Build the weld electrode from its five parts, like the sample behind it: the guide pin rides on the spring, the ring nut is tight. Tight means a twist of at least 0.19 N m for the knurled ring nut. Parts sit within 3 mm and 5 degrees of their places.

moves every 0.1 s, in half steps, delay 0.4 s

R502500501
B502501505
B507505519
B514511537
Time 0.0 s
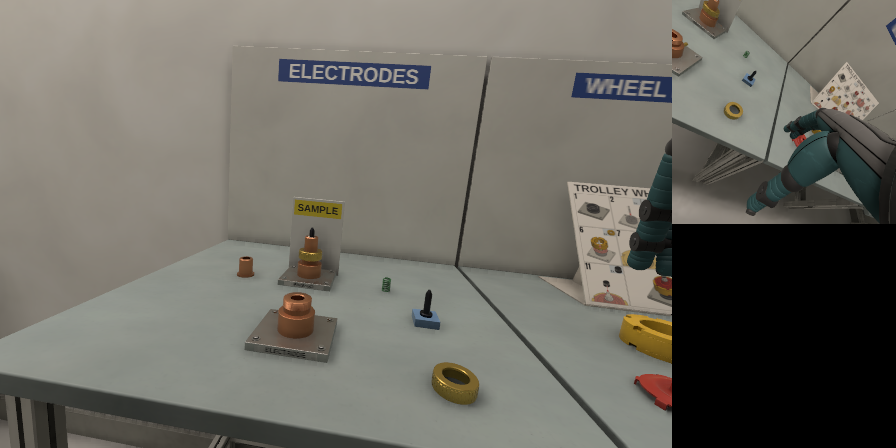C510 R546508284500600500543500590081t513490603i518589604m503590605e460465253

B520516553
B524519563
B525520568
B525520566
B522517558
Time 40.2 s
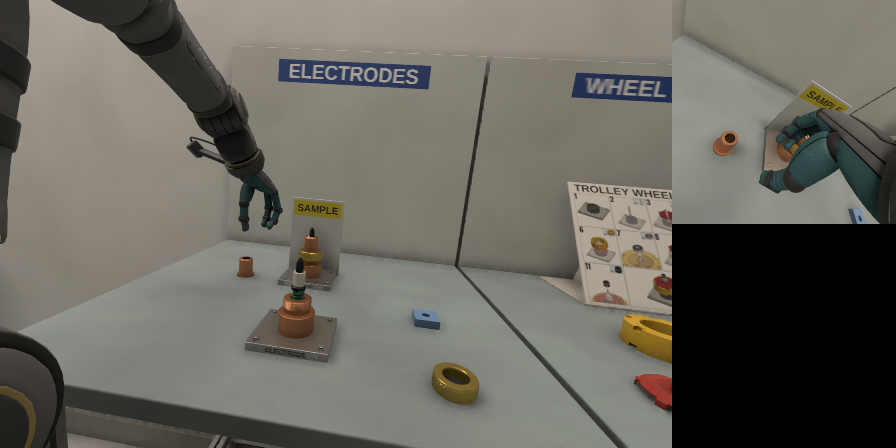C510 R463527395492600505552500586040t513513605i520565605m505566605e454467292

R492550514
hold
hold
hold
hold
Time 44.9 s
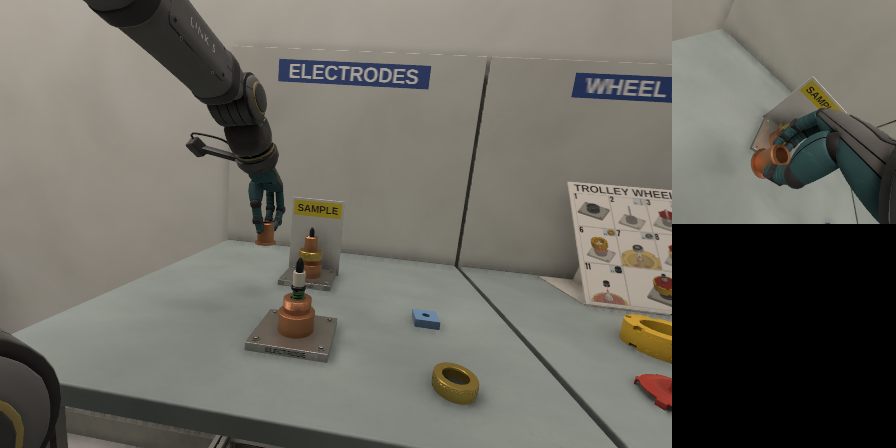C510 R472524380500600501532499595023t513521605i520556605m505557605e450465280

R562500399
R543526431
R525544462
R509540486
hold
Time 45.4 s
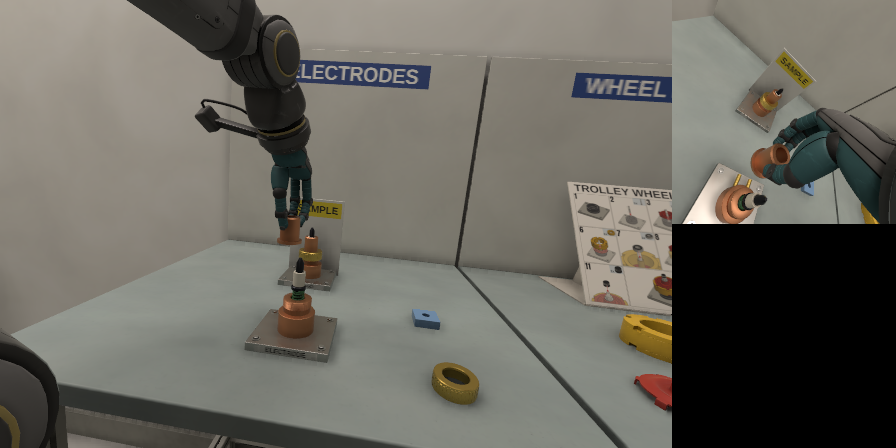C510 R486517357500600501534499594023t513521605i520556605m505557605e444468263

hold
hold
hold
hold
hold
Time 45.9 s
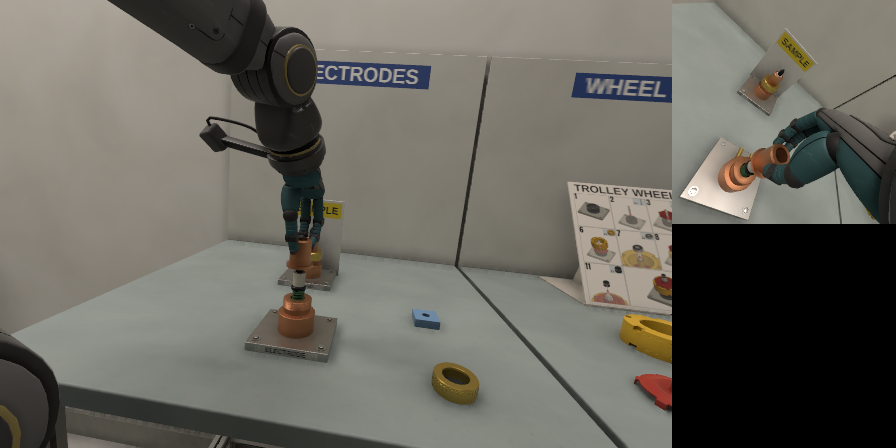C510 R490523350500600501535499594023t513521605i520556605m505557605e443469258

R501500503
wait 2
R501508503
R501518503
R501530503
R501534503
R502536501
R502536501
R502536501
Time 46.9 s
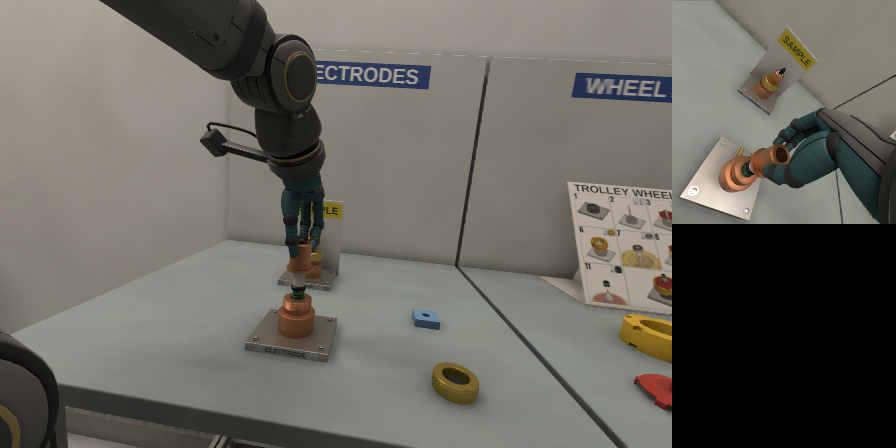C510 R490525350500600501535499594023t513521605i520556605m505557605e443469258

R502534501
R500524500
hold
hold
hold
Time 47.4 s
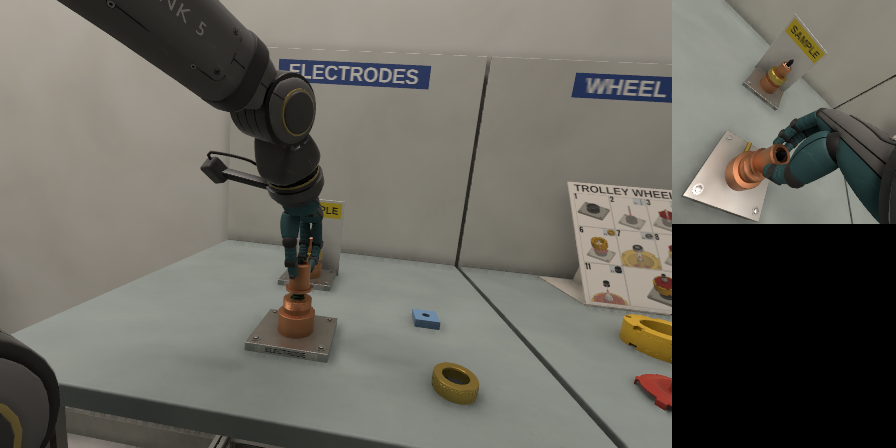C510 R491533350500600500535500594023t513521605i520556605m505557605e444468259

Rt500507498i499496499m500496499
R501500503t500502500i500499500m500499500
Rt500499500i500501500m500501500
Rt500499500i500502500
Rt500499500i500502500m500502500
Rt500498500i500503500m500503500
Rt500496500i500504500m500505500
Rm500503500
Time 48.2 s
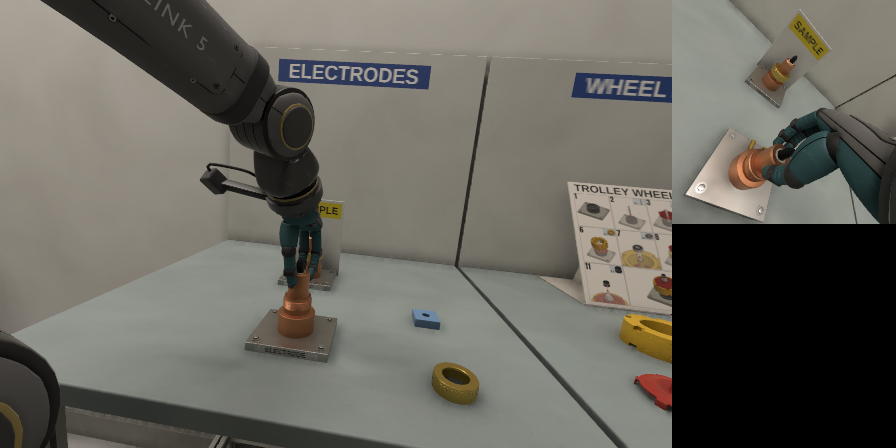C510 R490535350500600501535500594026t513520605i520558605m505558605e445468260

hold
Rt500499500
R500496500t500499500i500502500m500502500
R500476500500492500500t500493500i500507500m500507500
R504450501500484500500t500488500i500513500m500512500
R517436496500474500500t500488500i500512500m500512500
